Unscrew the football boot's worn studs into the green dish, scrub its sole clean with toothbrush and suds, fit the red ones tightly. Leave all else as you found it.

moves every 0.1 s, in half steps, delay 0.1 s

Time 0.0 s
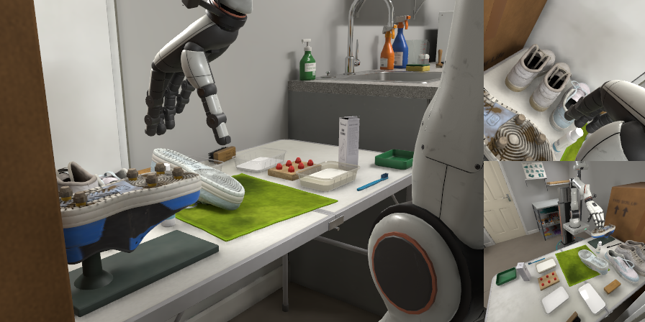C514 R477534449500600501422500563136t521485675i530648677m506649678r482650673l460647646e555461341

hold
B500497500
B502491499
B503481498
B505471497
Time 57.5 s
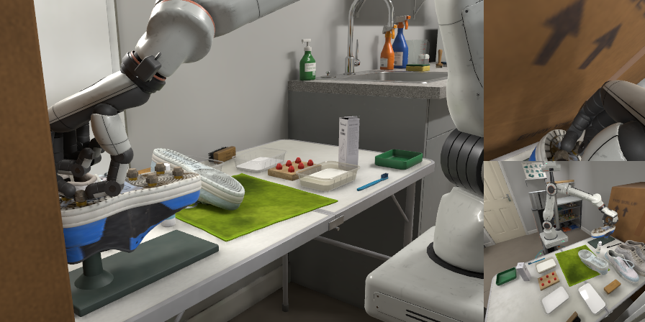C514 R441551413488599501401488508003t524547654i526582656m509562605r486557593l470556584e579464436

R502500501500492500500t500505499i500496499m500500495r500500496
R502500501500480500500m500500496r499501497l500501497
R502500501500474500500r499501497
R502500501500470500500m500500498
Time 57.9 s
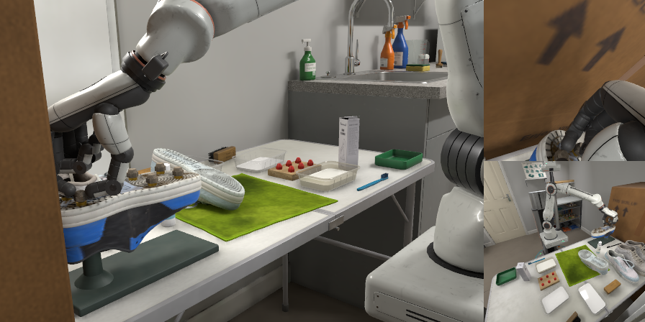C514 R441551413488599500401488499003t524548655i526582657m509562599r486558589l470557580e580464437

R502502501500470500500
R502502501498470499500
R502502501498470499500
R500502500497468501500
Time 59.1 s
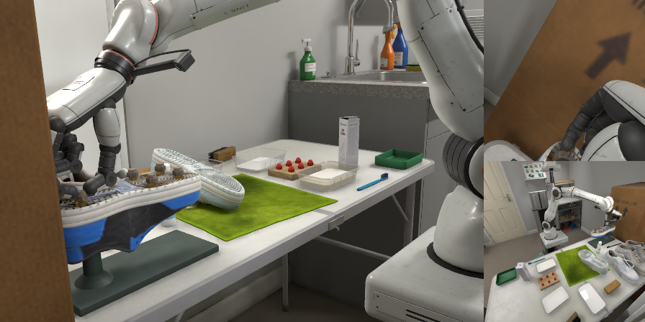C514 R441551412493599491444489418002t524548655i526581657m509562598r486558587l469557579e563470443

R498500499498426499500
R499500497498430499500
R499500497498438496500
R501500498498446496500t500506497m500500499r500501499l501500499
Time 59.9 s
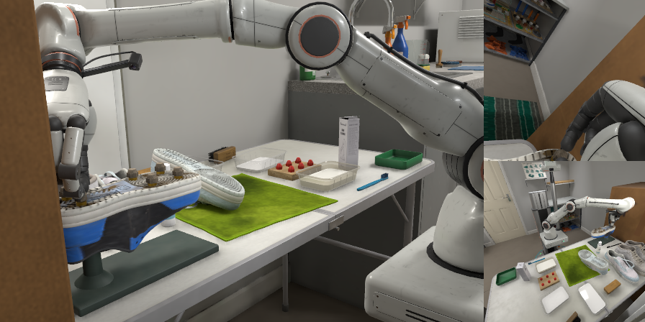C514 R441551411502599488517488402002t525548655i526581657m509563596r486559585l469558577e532497445

Rt500509496i501493497m500500497r500501497l501500498
Rt500505498i500496498m500500499r500500499l501500500
R503498499t501500500i501500500m500500502r500500501l500500501
R503494499502510501500t500499500i500501500m500500502
R503492499502532501500t500498500i500502500r500500501
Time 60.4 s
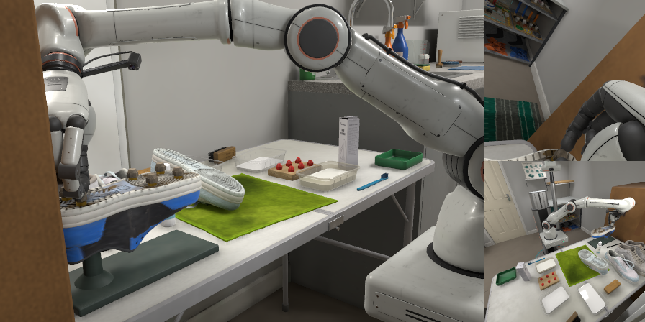C514 R441551411502599488517488402003t525548655i526581657m509563594r486559584l469558576e532498445

R503490502500552500500t500497500i499503500
R504488505500562500500t500497500i499503500
R504490505501570503500t500498500i499505500m500499504r500499503l500500502
R503494502501574503500t499500500m500498506l500500504
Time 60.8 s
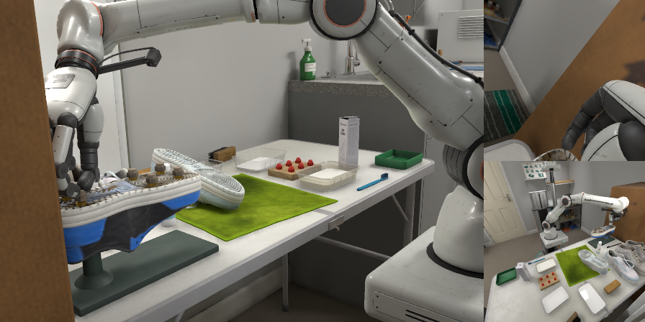C514 R440550411499599489477489403008t525545655i525585657m509563595r486559585l469558577e549479445

R506496501501574503500m500498506r500500503l500500502
R506496501502574504500t500501500m500499504r500500503l500500502
R506496501501572505500m499500503r500500503l500500502
R505498503502564504500m499501503r500500503
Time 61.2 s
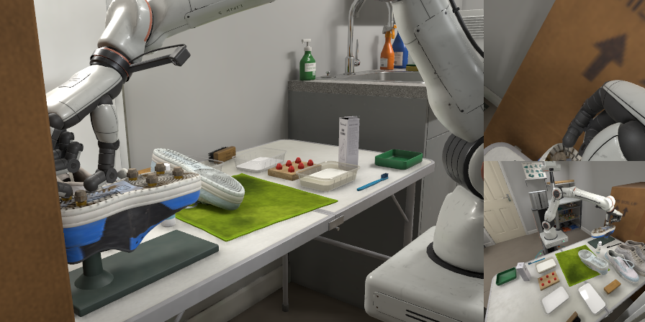C514 R441550412494599491434489425008t524545655i525589657m509560602r486558588l469558580e563470443

R505500503502554504500r500500503l501500502
R504500500502546504500m500501502l501499501
R503502499503542502500r500499502l501499501
R503502499503536502500l500499501
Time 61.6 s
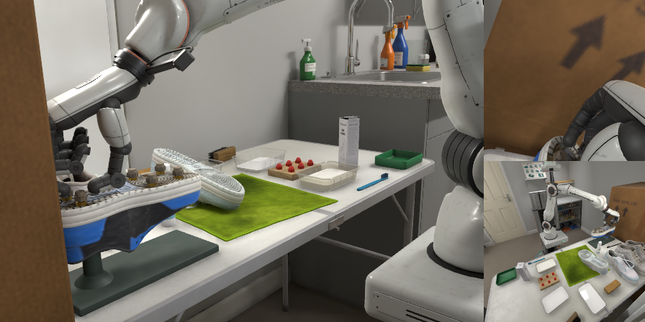C514 R441551413490599495408488462009t525545655i525589657m509561605r486558592l469557583e576465439

R503502499503534502500l500499501
R502500501502530501500
R502496501502522501500l501499501
R502496501502512501500
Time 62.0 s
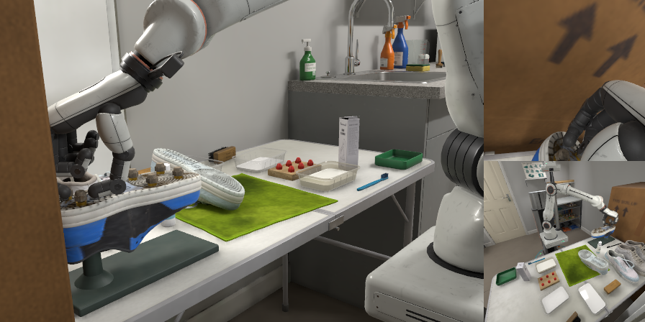C514 R441551413489599497402488483009t525545655i525589657m509561605r486557593l469556584e579464438

hold
hold
Rt500501500i501497499
Rt500505500i501494500
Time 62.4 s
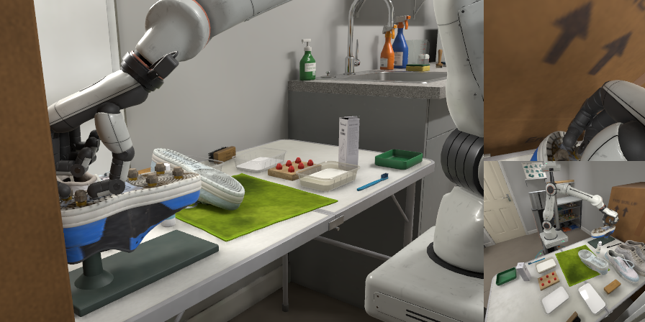C514 R441551413488599499401488489009t525545655i525589657m509561605r486557594l470555584e579464438

hold
Ri500495500
Rt500498500i501494500
Ri501494499
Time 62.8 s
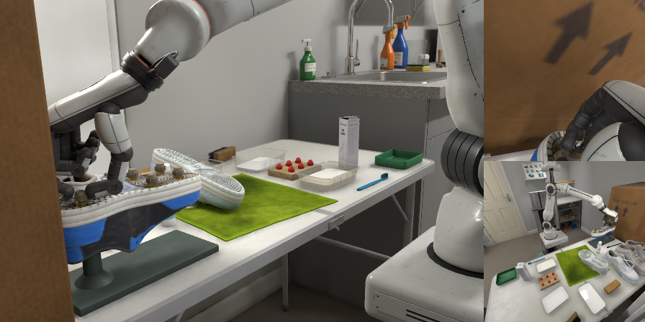C514 R441551413488599499401488488002t525549655i526583657m509561605r486557594l470555584e579464438

Rt500501499i500498499
Rt500504498i500497497m500500498r500500498l500500498
R504500500500498500500m500500496r500500496l500501497
R504500500500490500500t501504499i501495498m500500496r500500496l501501497
R503498502500480500500t501504499m500500496r500501496l501501497
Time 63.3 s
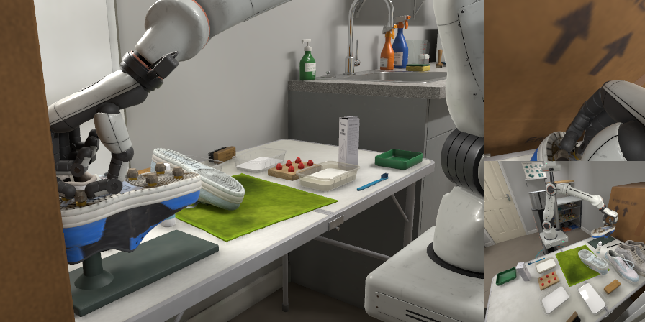C514 R441551413488599499401488488002t524549654i526581657m509562603r486557591l470556582e579464438

R502500501500474500500t500504499i501494497m500500496l500501497
R503500499500468500500m500500496r499501497l500501497
R503500499497464501500t500504499i501493497m500501496r499501497
R500500500497460501500t500505498r500501497l500500498
